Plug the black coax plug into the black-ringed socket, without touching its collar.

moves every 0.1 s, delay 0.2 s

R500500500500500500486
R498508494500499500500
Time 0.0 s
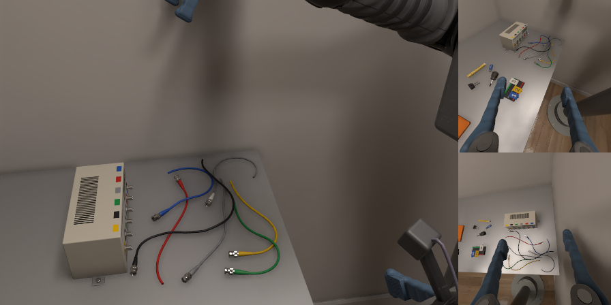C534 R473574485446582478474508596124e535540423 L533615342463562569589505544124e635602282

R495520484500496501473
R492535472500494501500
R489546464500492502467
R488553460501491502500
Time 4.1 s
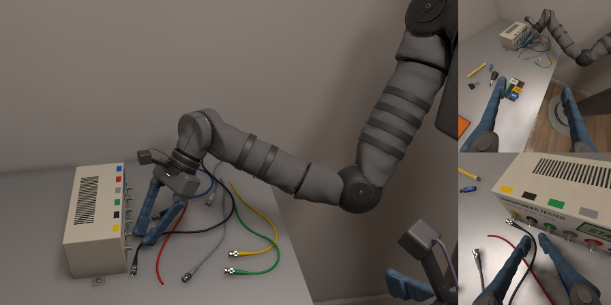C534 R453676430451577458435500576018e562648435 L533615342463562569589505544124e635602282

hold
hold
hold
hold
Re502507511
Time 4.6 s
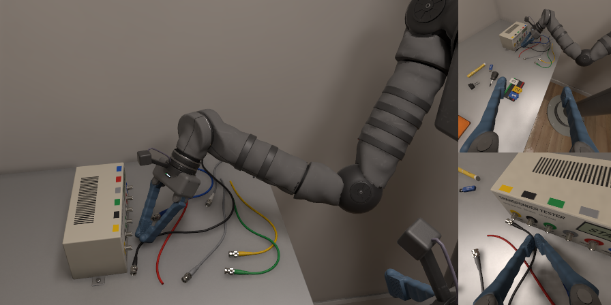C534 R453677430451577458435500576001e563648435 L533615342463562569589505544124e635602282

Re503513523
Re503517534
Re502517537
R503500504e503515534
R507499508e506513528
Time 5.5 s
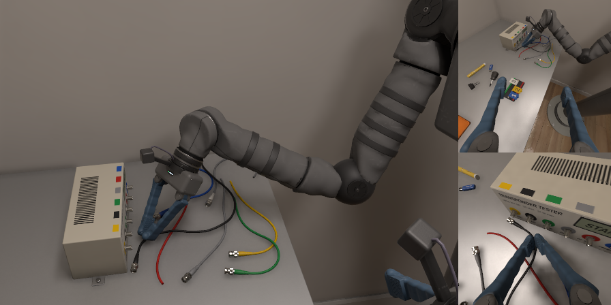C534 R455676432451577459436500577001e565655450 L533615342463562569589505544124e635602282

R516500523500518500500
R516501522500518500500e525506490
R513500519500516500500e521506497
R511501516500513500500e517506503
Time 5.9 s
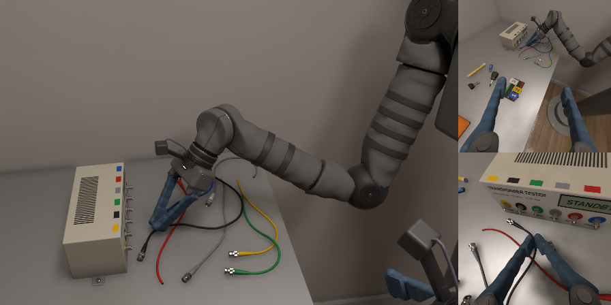C534 R460676439445577468450500586001e572658448 L533615342463562569589505544124e635602282

R507500510500508500500
R504501505
hold
hold
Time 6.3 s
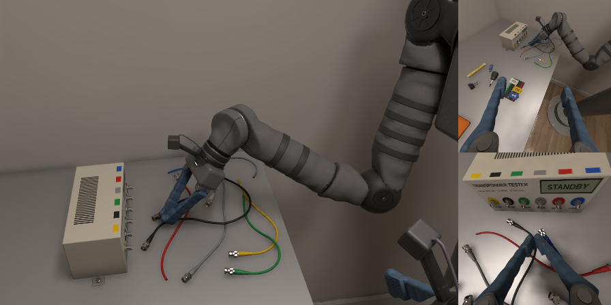C534 R464676445440577477464500593001e578660448 L533615342463562569589505544124e635602282

hold
R500500500500500500515
hold
hold
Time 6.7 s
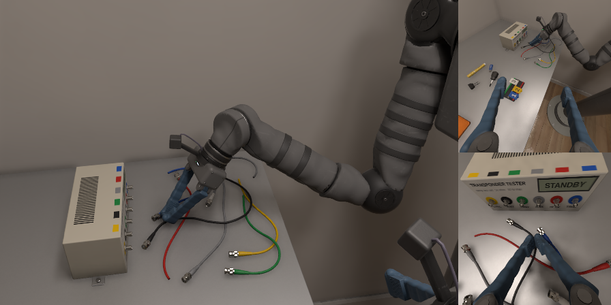C534 R464676445440577477465500594001e579660448 L533615342463562569589505544124e635602282

hold
hold
hold
R500499500500498500503
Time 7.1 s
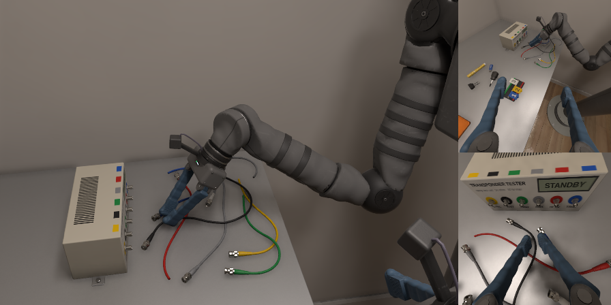C534 R464676445440577477465500594016e579660448 L533615342463562569589505544124e635602282

R500496499500494500500
R499491498500488501503
R499487497500483501500
R499485496499480501500e480499524
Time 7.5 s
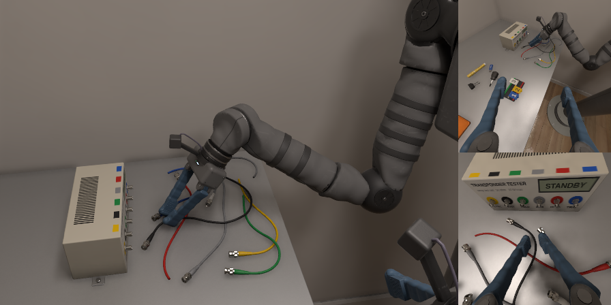C534 R464676445440577476463500593019e578660449 L533615342463562569589505544124e635602282

R498485494499478500500e476496517
R497485492498477501506e474493511
R495487490499477501500e472491509
R495489489498477501500e472490508
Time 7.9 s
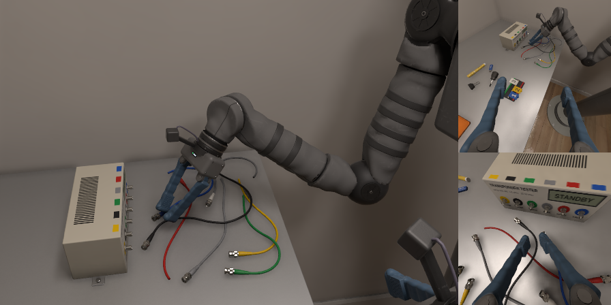C534 R464672444446576464445500583022e573660456 L533615342463562569589505544124e635602282

R494490487499477501500e471488507
R493492486499478501500e471487506
R493493486499478501500e471486506
R493495485499478500503e471485505
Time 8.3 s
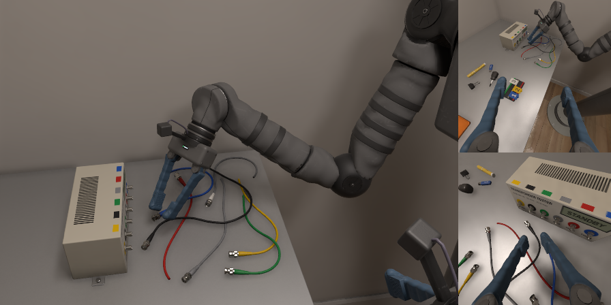C534 R462668440456575450425500566028e564657459 L533615342463562569589505544124e635602282

R493496486499477501500e471483505
R493498486499479501500e473483503
R493499487499484501500e478485500
R494499489499490500500e485489497
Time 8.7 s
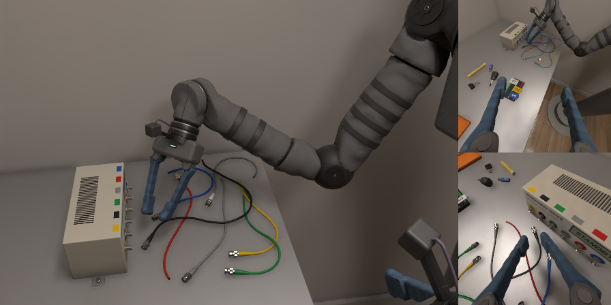C534 R460666435470574440411500545028e554652460 L533615342463562569589505544124e635602282

R496499493
R498499497500498500500
hold
hold
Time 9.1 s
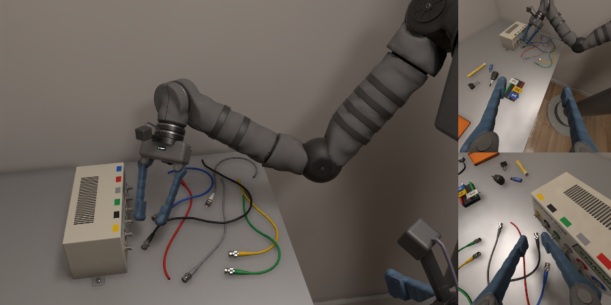C534 R458665431479573435405500531031e548648460 L533615342463562569589505544124e635602282

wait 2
R499508500500500500490e501499493
R499515500e502498486
R498523498500499500500e502496479
R497526495e501495476
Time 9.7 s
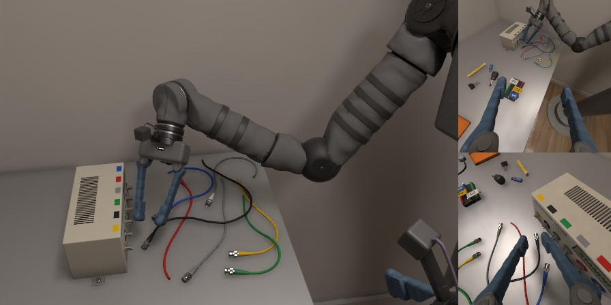C534 R457666431479573435405500531031e548648460 L533615342463562569589505544124e635602282

R496523493e500493478
R496518491e499493480
R497512494e499494485
R498510496e500496488
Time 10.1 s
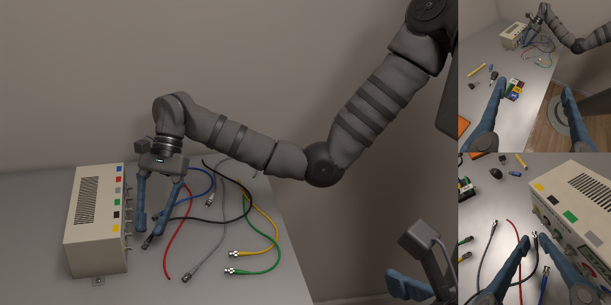C534 R457673430480573434404500529021e548646453 L533615342463562569589505544124e635602282

Re500498493
hold
hold
R500504499500500500500
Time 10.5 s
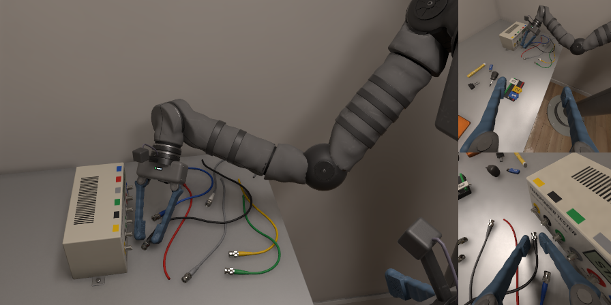C534 R456676429480573435404500530020e548644449 L533615342463562569589505544124e635602282

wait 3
R500504499500500500490e500497494
R500504499500500500490e499497493
R500504499500500500490
hold
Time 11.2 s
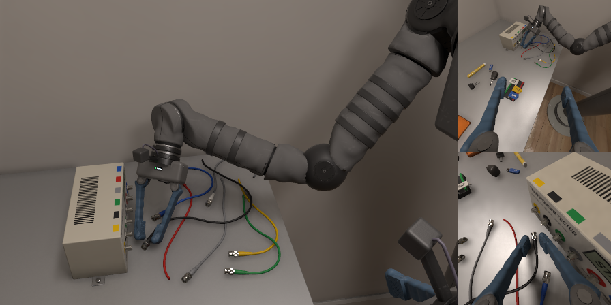C534 R456676429480573435404500530020e548644448 L533615342463562569589505544124e635602282

hold
R500504499500500500494
R500504499500500500494
R500504499500500500494
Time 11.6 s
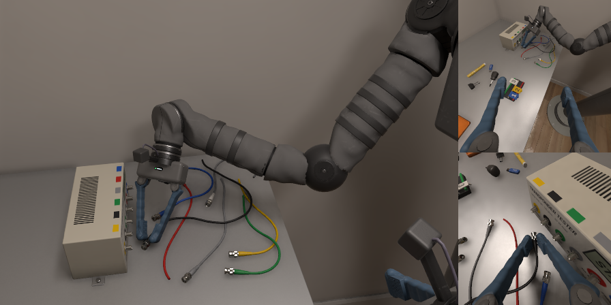C534 R456676429480573435404500530011e548644447 L533615342463562569589505544124e635602282

hold
hold
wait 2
Re499497494
Re496490483
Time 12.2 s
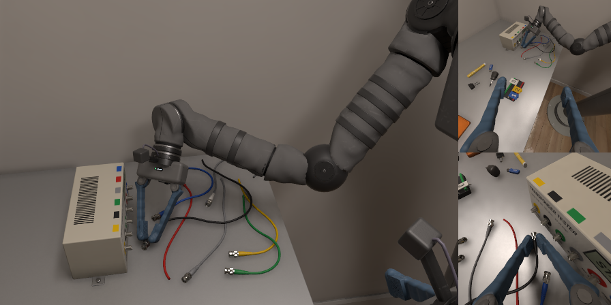C534 R456676429480573435405500530008e548644447 L533615342463562569589505544124e635602282

R499503500e493482474
Re491476468
Re489472467
Re488469468
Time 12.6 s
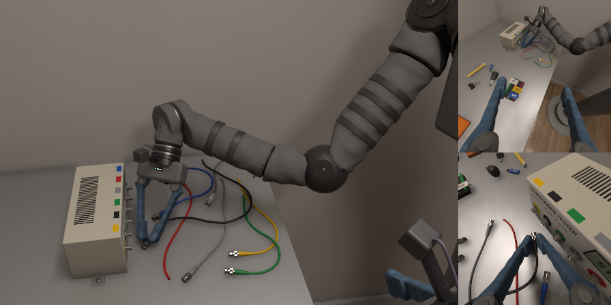C534 R456676429479573434405500530008e547641443 L533615342463562569589505544124e635602282

Re487466470
Re486463473
Re485460475
Re484458479
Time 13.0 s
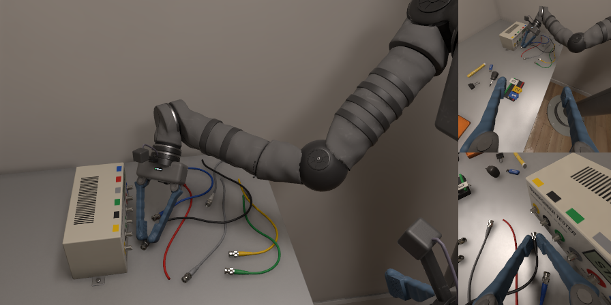C534 R455676429479572434405500530008e543631433 L533615342463562569589505544124e635602282

Re483456482
Re482455486
Re481453490
Re481453495
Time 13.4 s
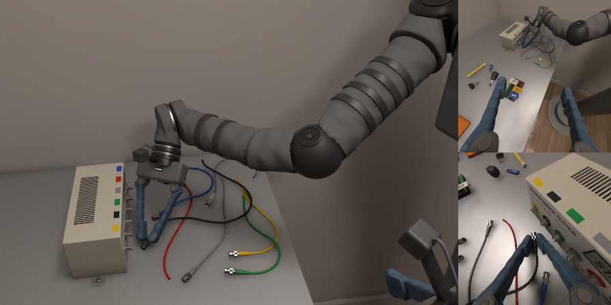C534 R455676429479572434405500530008e538618425 L533615342463562569589505544124e635602282

Re481452499
Re481453503
Re481453508
R502501500500502498500e485461508
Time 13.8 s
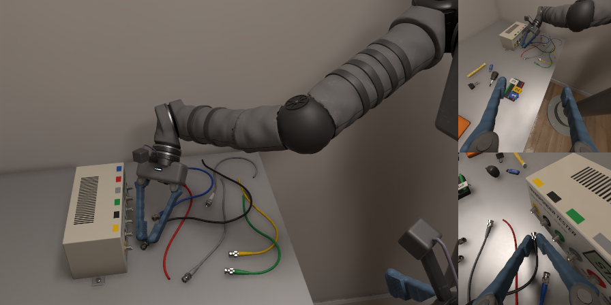C534 R455676429479573434405500530008e531603423 L533615342463562569589505544124e635602282

R503498501498506496500e491473504
R504495501495511494500
R503492501493515492500
R502491501491518491500
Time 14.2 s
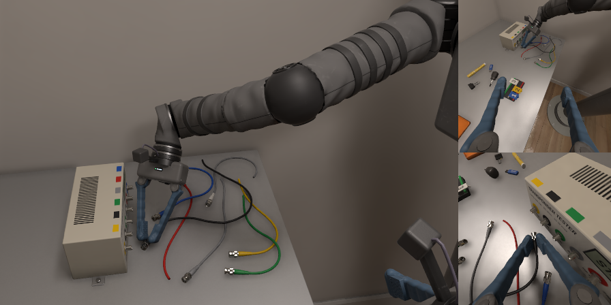C534 R456676428479572434406502533008e526589425 L533615342463562569589505544124e635602282

R501491501491519490500
R502492501490520490500
R502492501490520490500
R502492501490520490500
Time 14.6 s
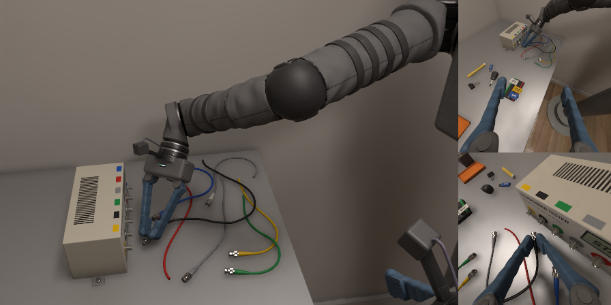C534 R457674429472568433415515550008e527586424 L533615342463562569589505544124e635602282

R502492501491519490500
R502493501491519490500e503489494
R503493500491519490500e503488494
R503493500490520490500
